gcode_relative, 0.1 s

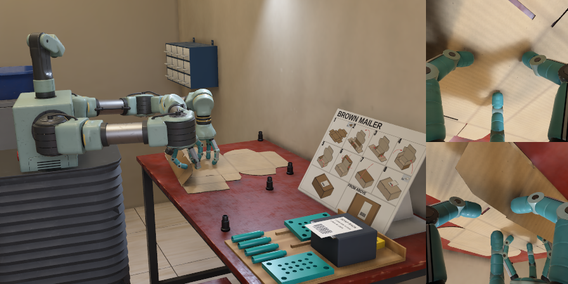R 504 -9 53, 31 12 -94, -14 99 8, 43, tips 0 -30 135, 30 10 135, -23 13 132. L 588 155 16, 1 0 -100, 49 87 0, 72, tips 0 45 146, 38 -20 145, -40 -22 145. Base. Camera 123 -1683 604, 25 93 -26, 96 -27 -3

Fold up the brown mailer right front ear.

T1 G91 G1 X1.3 Y7.5 Z-1.6 A-4.0 B-0.6 C9.7 S51.3
T1 M100 (thumb) 0.0 -2.0 0.6
T1 M100 (index) 2.3 1.5 0.5
T1 M100 (middle) -2.9 1.5 2.0
T2 G91 G1 X0.0 Y0.0 Z0.0 A0.0 B0.0 C0.0 S75.6
T2 M100 (middle) -1.1 -0.9 0.1
